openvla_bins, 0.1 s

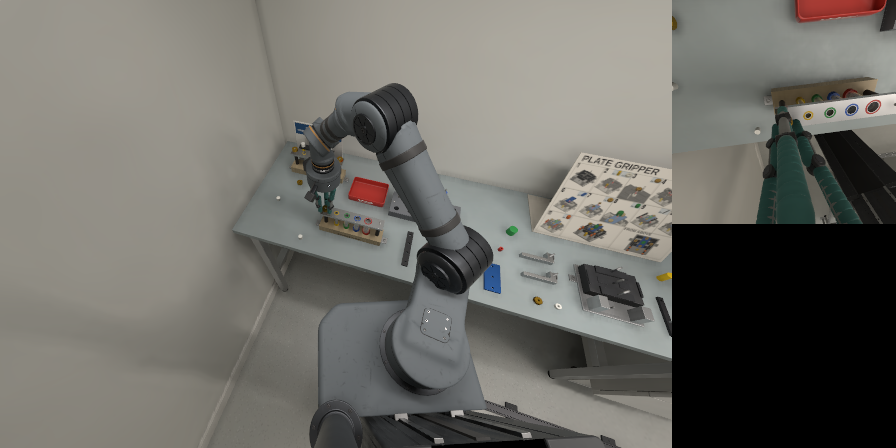R -37 -58 875, 0 54 84, 95 -27 18, 22. Camera 825, 0 -54 -84

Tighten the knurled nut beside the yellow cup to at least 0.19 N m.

128 128 128 128 151 164 24
